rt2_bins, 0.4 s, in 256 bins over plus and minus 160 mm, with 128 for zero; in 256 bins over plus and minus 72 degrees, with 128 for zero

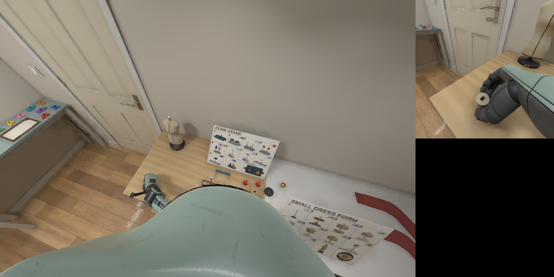R 316 479 24, -12 47 -87, 97 25 0, 44, tips 20 24 149, 31 87 150, 8 88 150, -14 48 80. Base. Head 12 54. Camera 101 15 983, 57 12 -81, 20 -98 0

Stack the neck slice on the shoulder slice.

0 128 128 128 128 128 128 214 128 131 128 128 126 128 128 126 128 128 128 127 128 128 128 128 128
